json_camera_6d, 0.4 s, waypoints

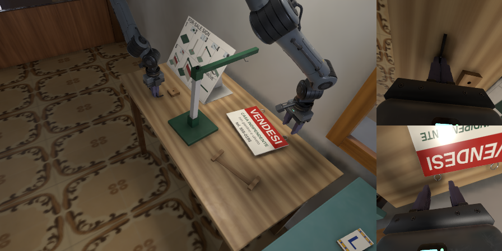R 429 4 964, 3 62 78, -36 -73 59, 46. L -172 -167 1203, -2 68 74, 82 -41 41, 6. Base. Camera 790, 3 -68 -74
{"right": {"position": [0.429, 0.004, 0.964], "rotation": [-0.934, 0.297, -0.201, -0.357, -0.727, 0.587], "gripper": 0.046}, "left": {"position": [-0.172, -0.167, 1.203], "rotation": [-0.578, -0.611, 0.542, 0.816, -0.412, 0.406], "gripper": 0.006}, "base": [0.000, 0.000, 0.000]}

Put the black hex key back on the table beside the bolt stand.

{"right": {"position": [0.433, 0.010, 0.971], "rotation": [-0.934, 0.290, -0.209, -0.356, -0.694, 0.626], "gripper": 0.046}, "left": {"position": [-0.173, -0.166, 1.203], "rotation": [-0.571, -0.611, 0.549, 0.821, -0.401, 0.406], "gripper": 0.025}, "base": [0.000, 0.000, 0.000]}
